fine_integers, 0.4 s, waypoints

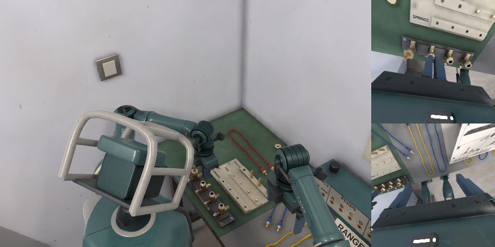R 413 -51 267, 0 0 -100, 0 -100 0, 110. L 342 304 104, 1 0 -100, 10 -99 0, 5. Base. Camera -5 -517 1096, 26 73 -64, 92 -39 -8
41316,-5106,26728,-31403,8,9,11000,34220,30378,10443,31359,1583,113,549,0,0,0

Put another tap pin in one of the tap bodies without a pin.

41325,-5101,26725,-31410,8,-2,11000,32947,30592,9709,31301,1804,-79,599,-23,28,2
